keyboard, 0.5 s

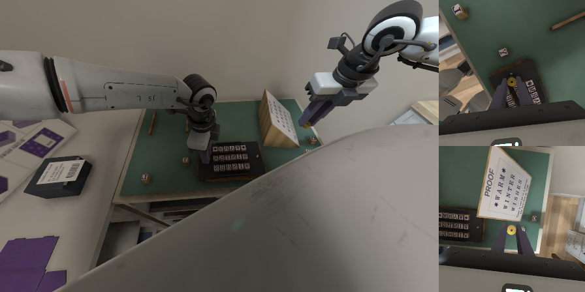R 286 344 337, 0 99 15, 100 -1 3, 23. L -45 447 267, 0 100 0, 19 0 98, 25. Base. Head -28 55. Camera 513, 0 82 57, 100 0 0

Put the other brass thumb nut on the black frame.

R> a129 f87 s26 i1 q15 x9 L> x10
